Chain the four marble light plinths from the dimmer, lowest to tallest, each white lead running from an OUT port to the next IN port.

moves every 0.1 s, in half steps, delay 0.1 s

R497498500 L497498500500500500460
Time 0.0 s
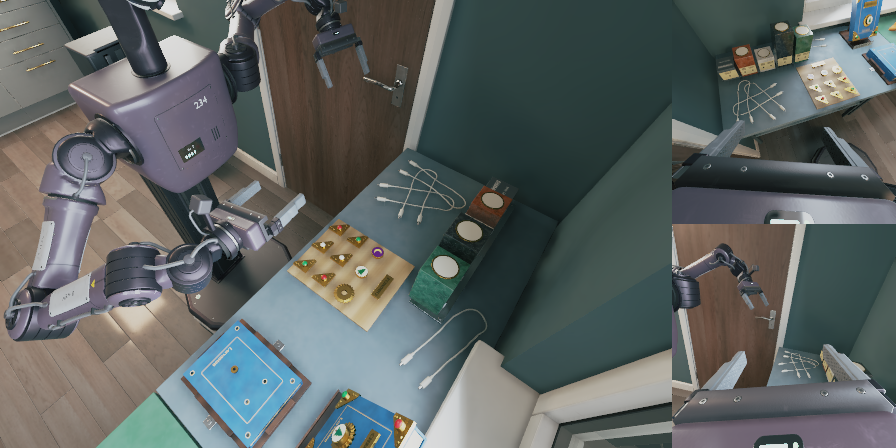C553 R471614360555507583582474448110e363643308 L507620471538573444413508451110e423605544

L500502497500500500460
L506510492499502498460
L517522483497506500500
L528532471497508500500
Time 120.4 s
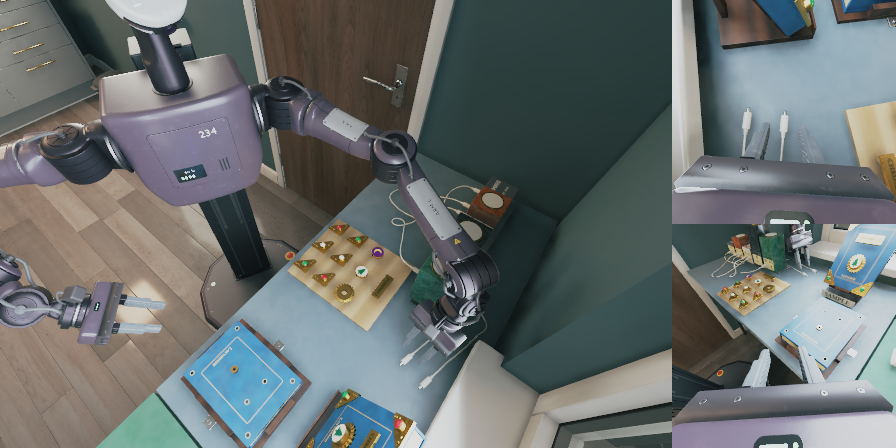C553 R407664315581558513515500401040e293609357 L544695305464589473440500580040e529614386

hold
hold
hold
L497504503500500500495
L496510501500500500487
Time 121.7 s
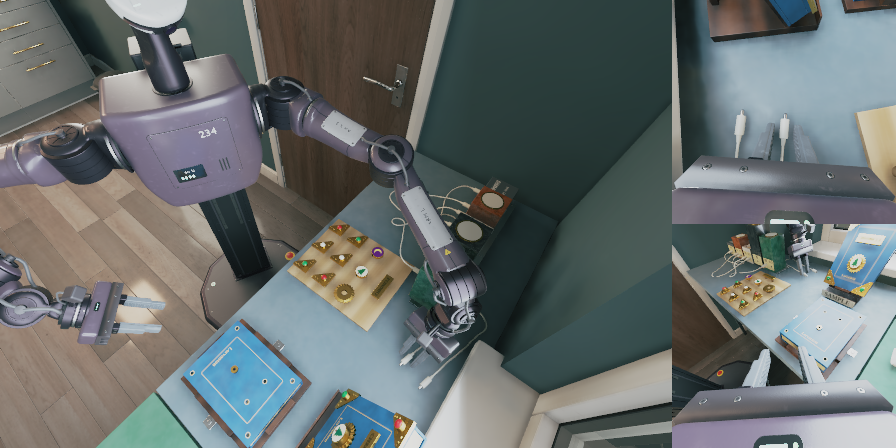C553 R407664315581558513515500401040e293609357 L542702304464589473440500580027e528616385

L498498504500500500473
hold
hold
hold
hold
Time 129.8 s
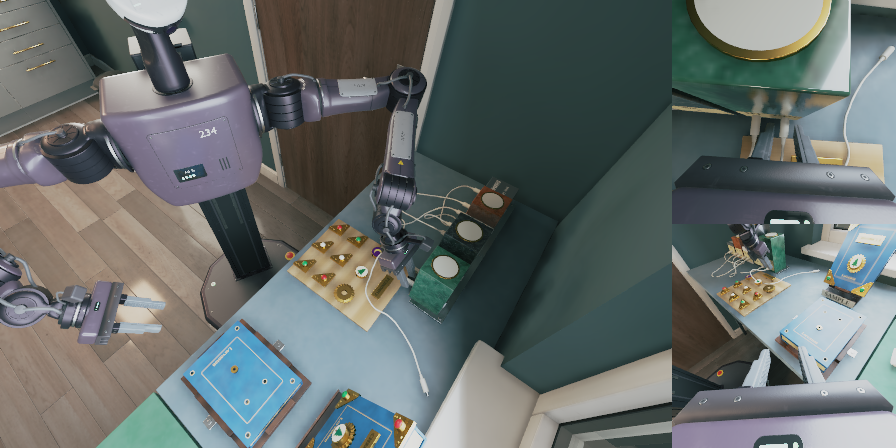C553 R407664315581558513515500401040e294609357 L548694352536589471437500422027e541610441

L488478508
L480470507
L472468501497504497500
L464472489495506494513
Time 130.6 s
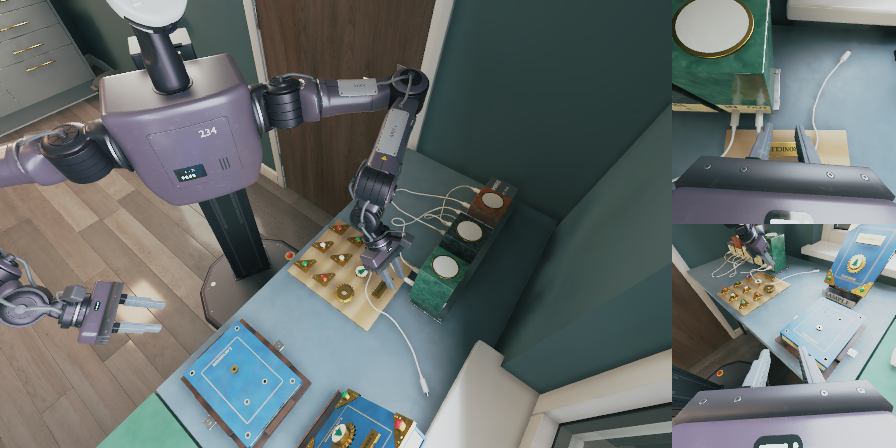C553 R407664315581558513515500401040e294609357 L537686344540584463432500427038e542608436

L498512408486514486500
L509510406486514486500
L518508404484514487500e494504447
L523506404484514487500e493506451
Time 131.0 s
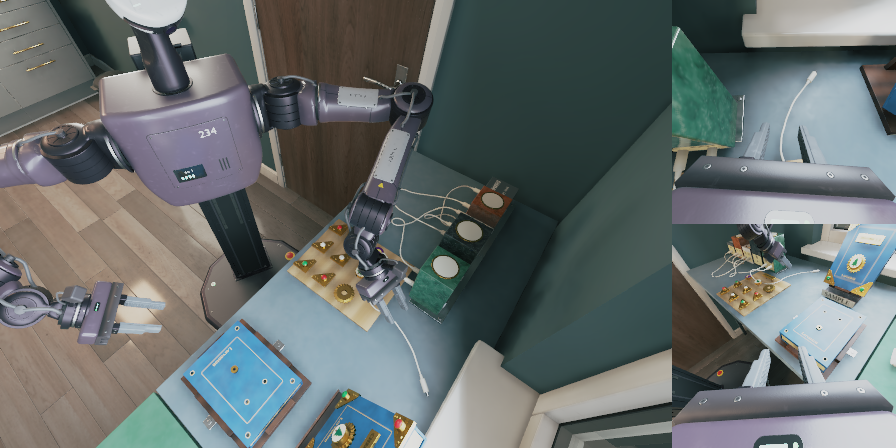C553 R407664315581558513515500401040e294609357 L537689323544575450425500434040e542608422

L529504404484514487500e491508452
L534504411484514487500e492506454
L536506422484512490500
L534508432485512492500
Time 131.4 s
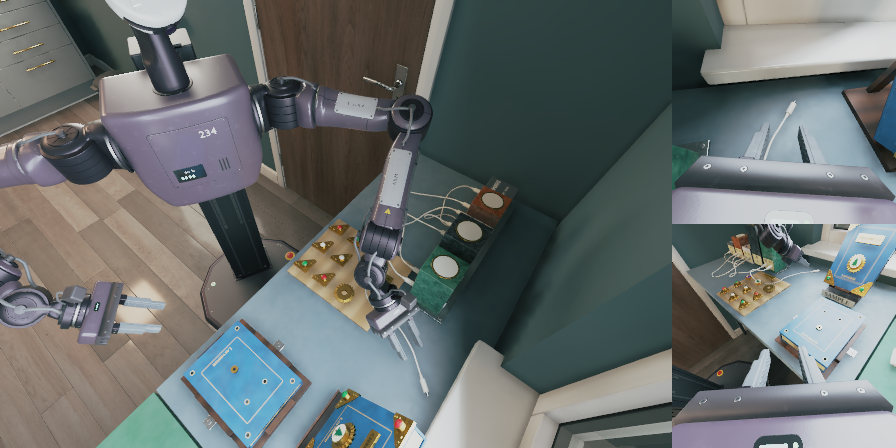C553 R407664315581558513515500401040e294609357 L544690302545564438419501442040e540609411

L528510450489510493500
L521510466493506495500
L511508482495502497500
L503506495
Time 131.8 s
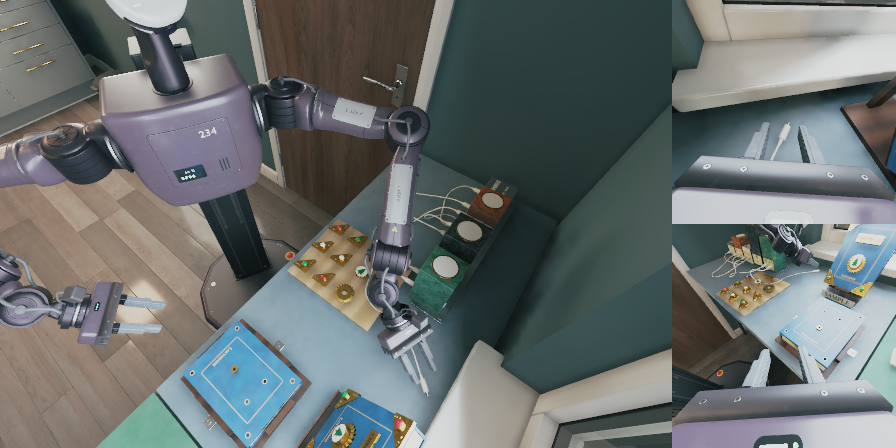C553 R407664315581558513515500401040e294609357 L549693292544558431416500446040e538612405

hold
hold
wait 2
L501498502
L503498503
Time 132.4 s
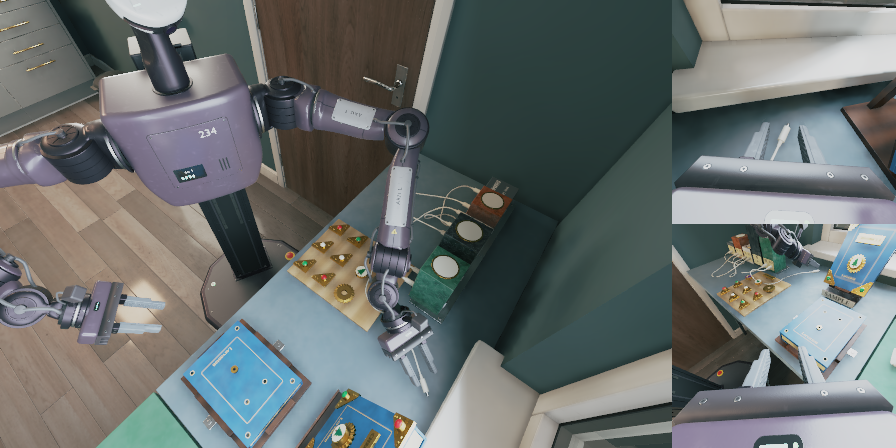C553 R407664315581558513515500401040e294609357 L549694291544557431416500446040e538613404

hold
hold
hold
L502504499
L502510496
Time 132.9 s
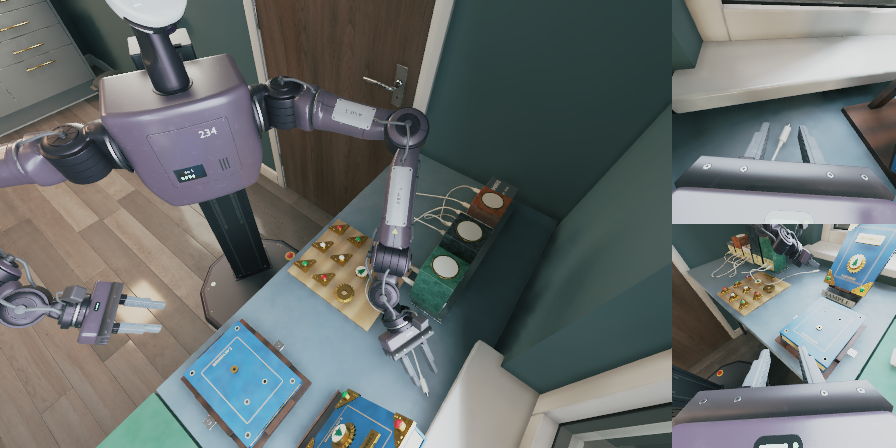C553 R407664315581558513515500401040e294609357 L550694291544557431416500446040e538613404

L503518495
L502522493
L503522495
L503520497
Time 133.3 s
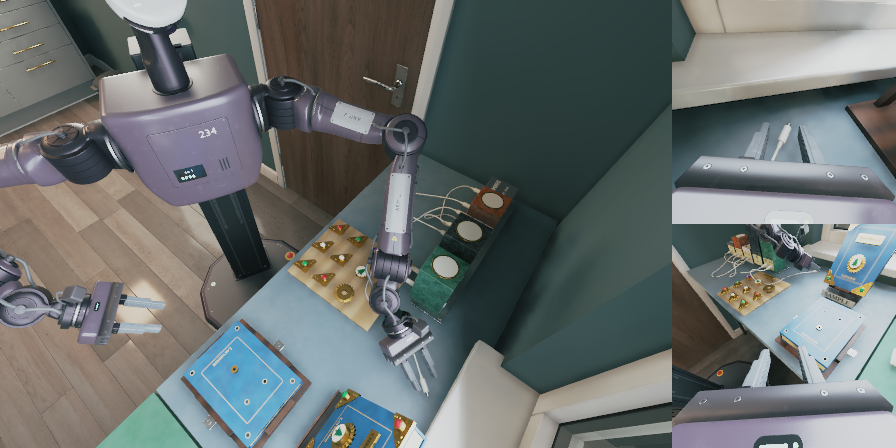C553 R407664315581558513515500401040e294609357 L550698289544557431416500446040e537615401

L502514499
L500508500
hold
L500500503
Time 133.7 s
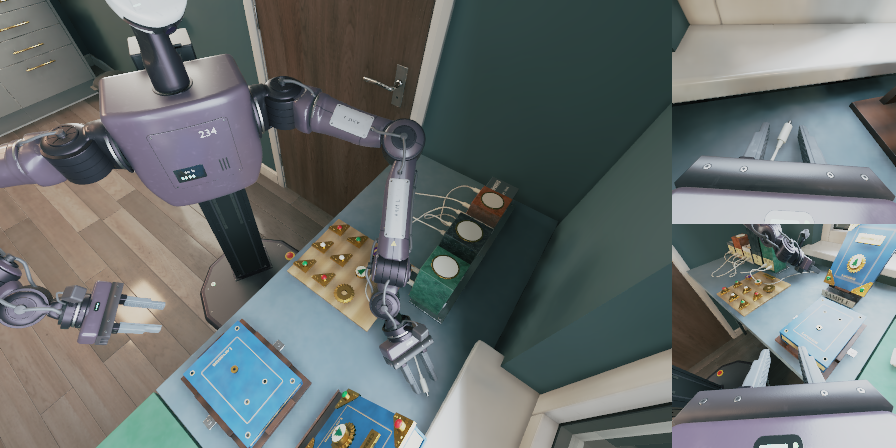C553 R407664315581558513515500401040e294609357 L551701289544557431416500446040e536616400

L500498503500500500460
hold
hold
hold
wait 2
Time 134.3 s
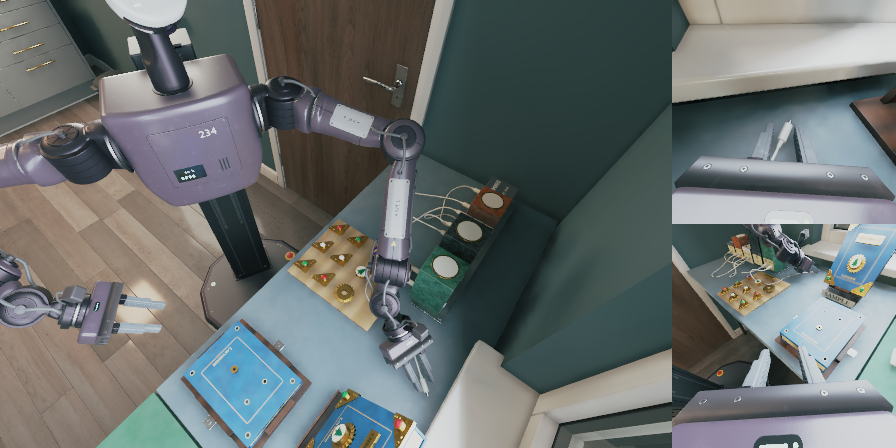C553 R407664315581558513515500401040e294609357 L551701289544557431416500446021e536616400

hold
hold
hold
L498492501
L498482501
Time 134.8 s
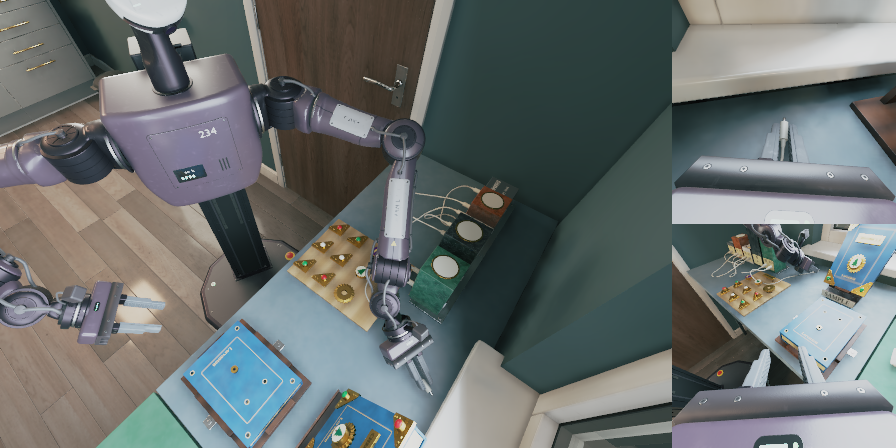C553 R407664315581558513515500401040e294609357 L551701289544557431416500446012e536616400

L500466503
L498450504
L497430505e506470516
L498414507e508462519
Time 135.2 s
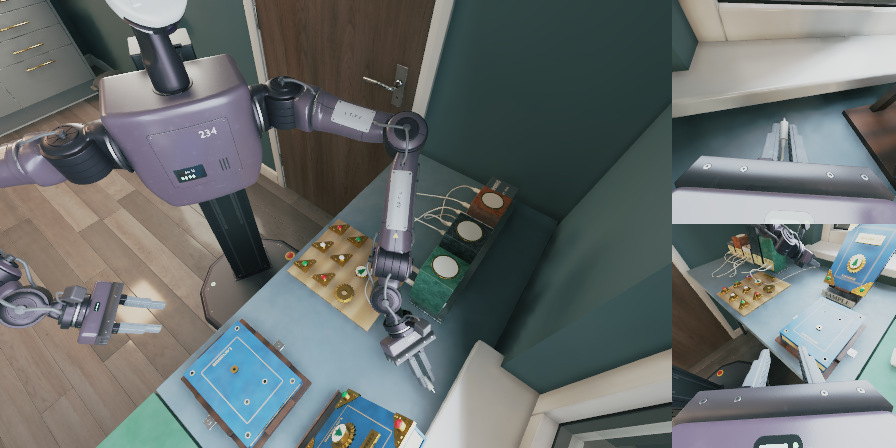C553 R407664315581558513515500401040e294609357 L551693289544557431416500446012e537614402

L495404510e509464523
L493398511e506464526
L493394511
L492398515500502500500
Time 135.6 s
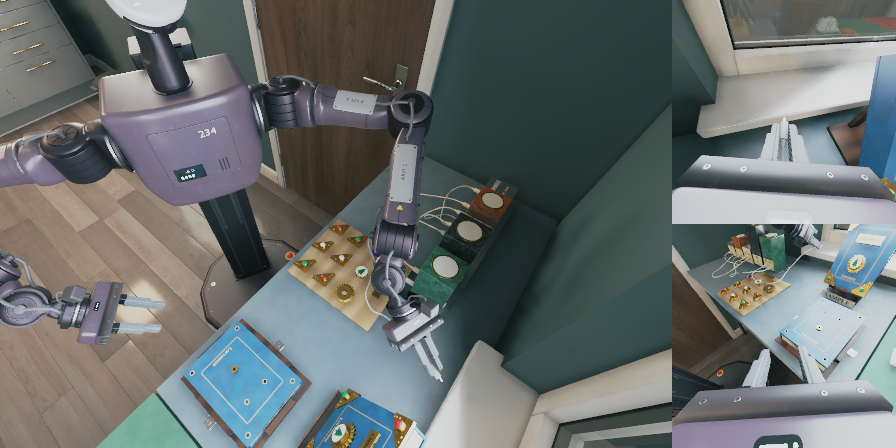C553 R407664315581558513516500401040e294609357 L550671291544557431416500446012e539605408

L487412522500504500500
L482430531500508500500
L474446543500512500500
L467456554500514500500
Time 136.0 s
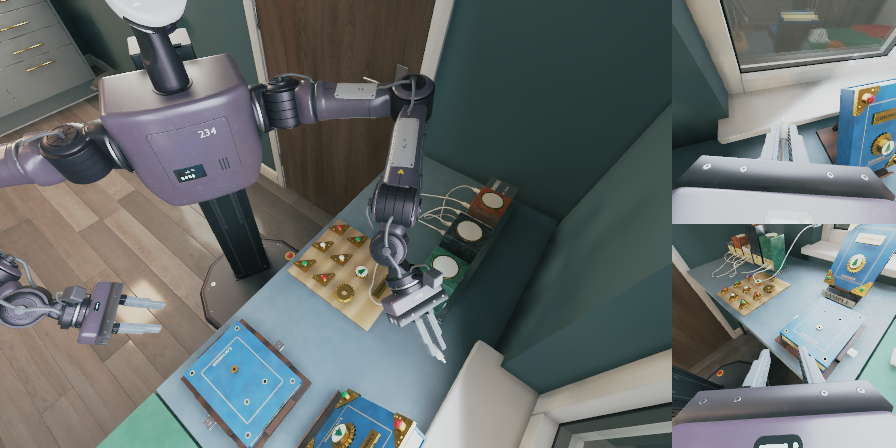C553 R407664315581558513515500401040e294609357 L546653296541557429413500450012e540600417

L460458561500514500500
L454456566497514500500
L451446566497512500500
L449434564499510498500
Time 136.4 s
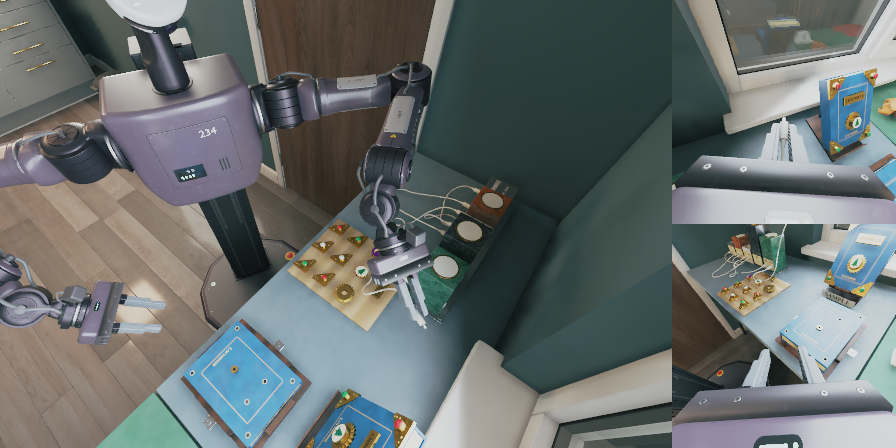C553 R407664315581558513516500401040e294609357 L537644310533556424408500460012e541601432

L451430563499508498500
L458434562500508500500
L478448566501506502500
L497466571501504502500
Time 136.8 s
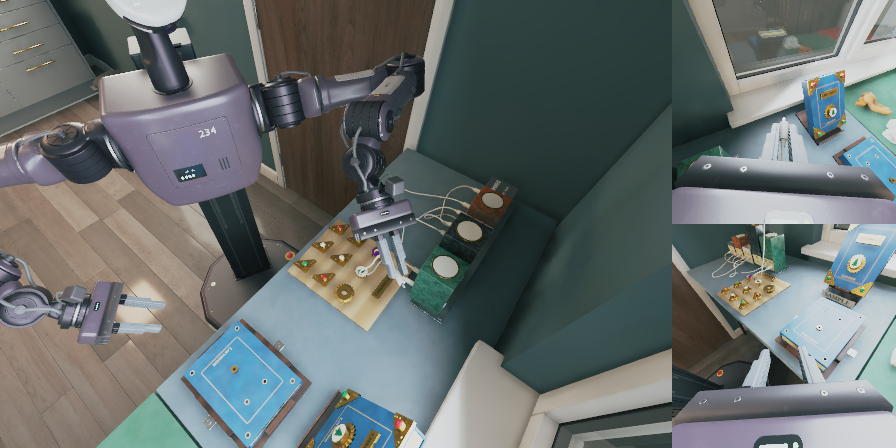C553 R407664315581558513516500401040e294609357 L527629324529555422406500466012e540602443

L521486574504502502500
L542504577505500503500
L556516581505500503500e464562575
L566522583507500502500e460566568
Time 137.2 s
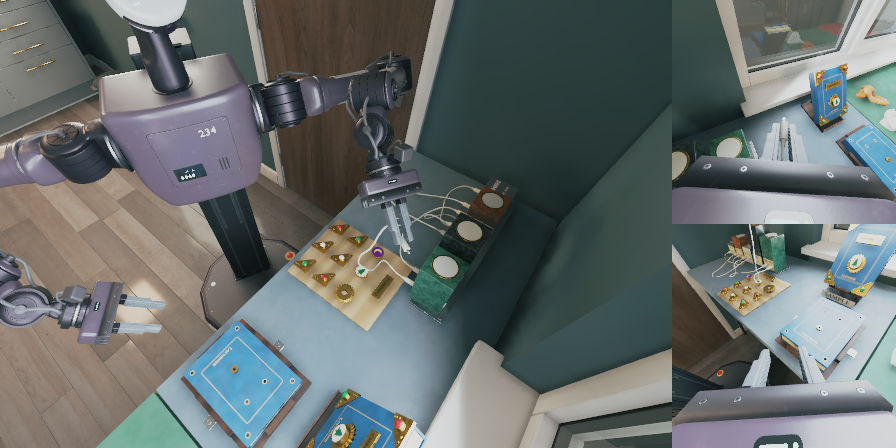C553 R407664315581558513516500401040e294609357 L533627340527558423406500467012e536609458

L567524582508498504500
L567526582508498504500
L567528582510498502500
L563528580507496502500
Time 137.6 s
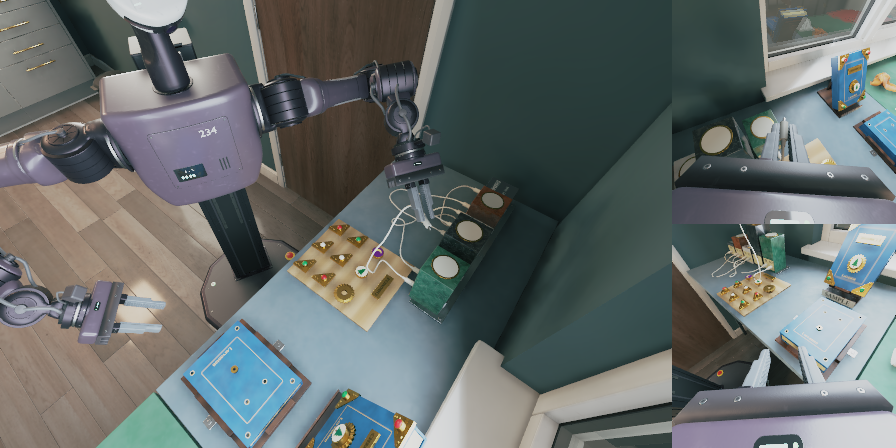C553 R407664315581558513515500401040e294609357 L548633359526563427406500466012e526623473

L555536571504492502500
L546548563503488500500
L531564549502482499500
L518578537497476497500
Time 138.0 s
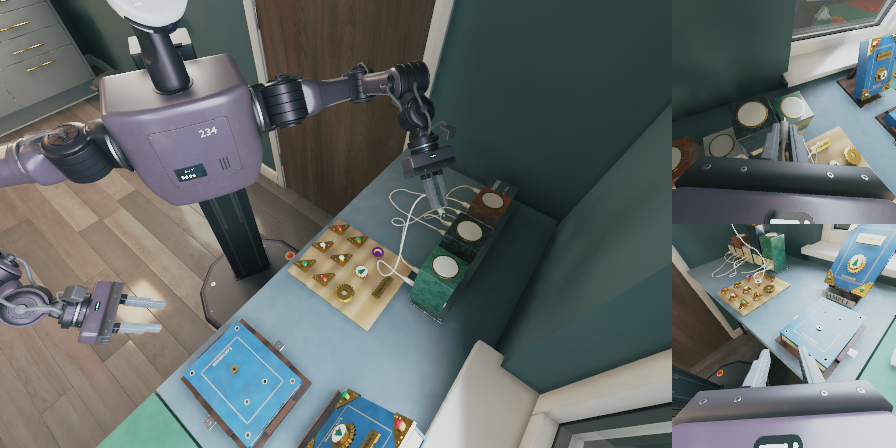C553 R407664315581558513515500401040e294609357 L560643373531565431409500460012e516629482

L506590526495470497500
L497598518492466496500e434534530
L493600514492466494500e438522529
L495598512492468494500e457488526
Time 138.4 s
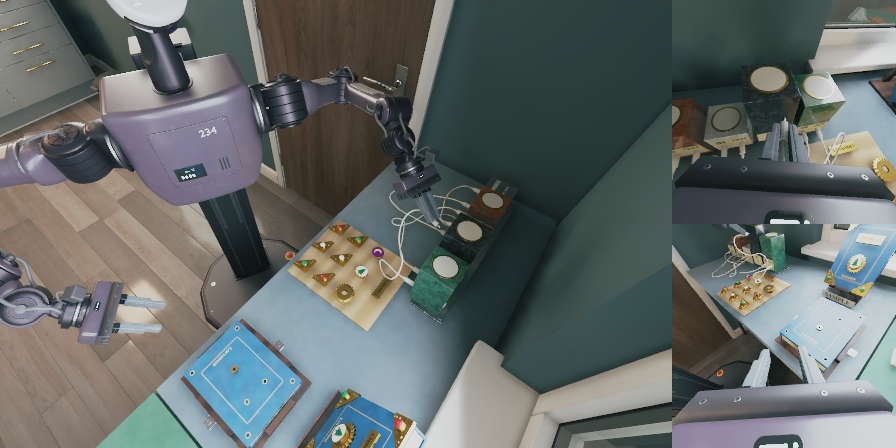C553 R407664315581558513515500401040e294609356 L561664378548562437420500440012e503635490

L499592511492470494500e487466519
L502582509495476494500e520462504
L505570503497484497500e546460487
L512558498497488497500e563460475
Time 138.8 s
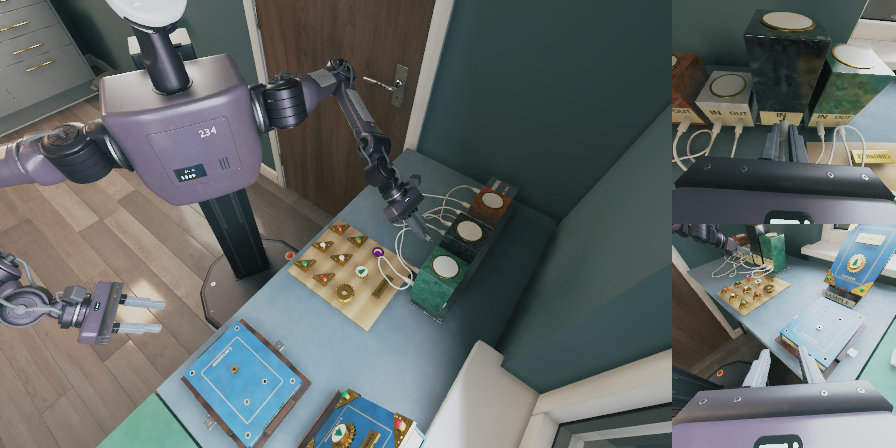C553 R407664315581558513515500401040e294610356 L562684380562557446434500425012e499630493

L513544494e561468469
L512530492e549474471
L508514494e536478477
L502508496e524484485
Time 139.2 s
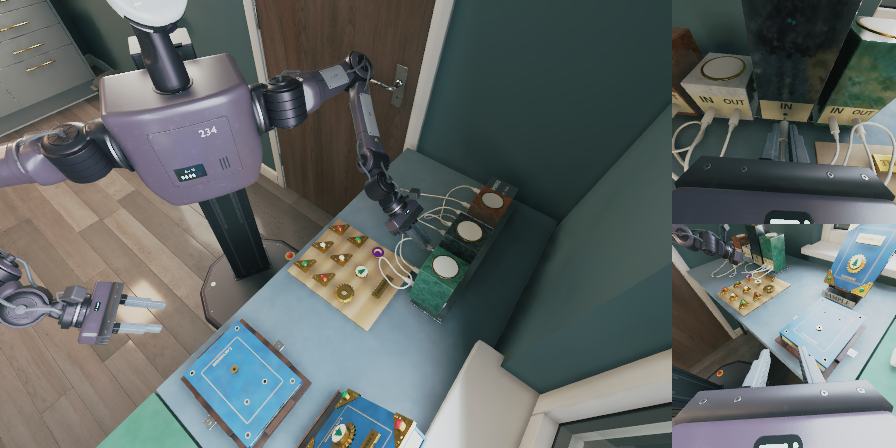C553 R407664315581558513515500401040e294609356 L564693379565556448437500422012e511623488

L502502499e512492492
Le505498496
hold
hold
